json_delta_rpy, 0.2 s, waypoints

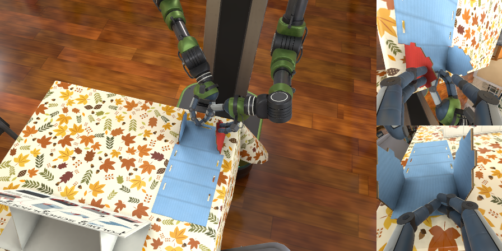R 449 -24 25, 80 -1 -61, -1 -100 0, 0, tips 0 -6 144, 12 4 146, -12 2 145. L 497 40 108, -1 -57 -82, -1 -82 57, 46, tips 0 32 146, 12 -31 146, -12 -32 147. Base. Camera 1273 119 1113, -59 -13 -80, -25 97 3

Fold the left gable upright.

{"right": {"position": {"x": -1.3, "y": 0.1, "z": -6.9}, "rotation": {"roll": -0.1, "pitch": 0.7, "yaw": 0.1}, "thumb": {"thumb_x": 0.0, "thumb_y": 0.3, "thumb_z": -0.1}, "index": {"index_x": 0.0, "index_y": -0.3, "index_z": -0.1}, "middle": {"middle_x": 0.0, "middle_y": 0.3, "middle_z": 0.5}}, "left": {"position": {"x": 0.0, "y": -43.3, "z": -26.5}, "rotation": {"roll": -0.4, "pitch": -0.1, "yaw": 0.1}, "thumb": {"thumb_x": 0.0, "thumb_y": 0.1, "thumb_z": 0.0}, "index": {"index_x": 0.0, "index_y": 0.4, "index_z": 0.7}, "middle": {"middle_x": 0.0, "middle_y": 1.0, "middle_z": -1.0}}, "base": {"forward": 0.0, "left": 0.1, "turn_left": 0.0}}
